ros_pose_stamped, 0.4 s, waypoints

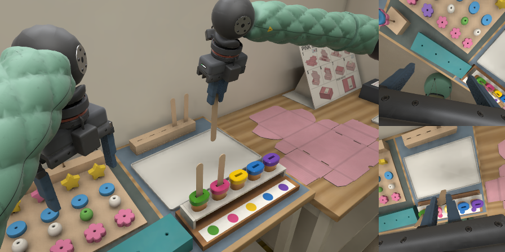R 807 -254 279, 20 -8 -98, -40 -92 0, 18. L 858 124 274, 0 0 -100, 0 -100 0, 110. Camera 519 323 601, 45 -71 -54, -85 -53 -1
right_pose: {position: {x: 0.8073, y: -0.2536, z: 0.2786}, orientation: {x: 0.973, y: -0.203, z: 0.105, w: 0.021}}
right_gripper: {position: 0.0179}
left_pose: {position: {x: 0.8579, y: 0.1243, z: 0.2735}, orientation: {x: -1.000, y: 0.000, z: 0.001, w: 0.001}}
left_gripper: {position: 0.1100}

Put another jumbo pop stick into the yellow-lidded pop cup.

right_pose: {position: {x: 0.7148, y: -0.2185, z: 0.2613}, orientation: {x: 0.972, y: -0.212, z: 0.100, w: 0.023}}
right_gripper: {position: 0.0101}
